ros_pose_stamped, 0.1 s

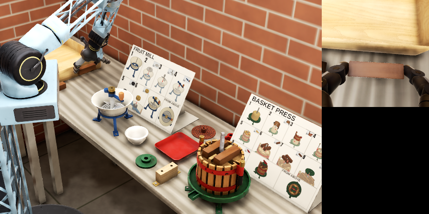R 294 718 81, -28 49 -83, 85 53 2, 104, tips 0 -63 177, 30 126 155, 0 65 180, -30 126 156. Base. Camera 278 -1556 1218, 16 83 -53, 98 -18 0
pose: {position: {x: 0.2937, y: 0.7181, z: 0.0811}, orientation: {x: -0.462, y: -0.837, z: -0.153, w: 0.250}}
gripper: {position: 0.1042}
thumb: {thumb_x: 0.0000, thumb_y: -0.0629, thumb_z: 0.1767}
index: {index_x: 0.0303, index_y: 0.1263, index_z: 0.1550}
middle: {middle_x: 0.0000, middle_y: 0.0646, middle_z: 0.1796}
ring: {ring_x: -0.0303, ring_y: 0.1261, ring_z: 0.1557}
base: {forward: 0.0000, left: 0.0000, turn_left: 0.000}

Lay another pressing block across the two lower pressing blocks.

pose: {position: {x: 0.3018, y: 0.6791, z: 0.1205}, orientation: {x: -0.494, y: -0.818, z: -0.159, w: 0.248}}
gripper: {position: 0.0892}
thumb: {thumb_x: 0.0000, thumb_y: -0.0480, thumb_z: 0.1770}
index: {index_x: 0.0303, index_y: 0.1264, index_z: 0.1549}
middle: {middle_x: 0.0000, middle_y: 0.0451, middle_z: 0.1801}
ring: {ring_x: -0.0303, ring_y: 0.1284, ring_z: 0.1533}
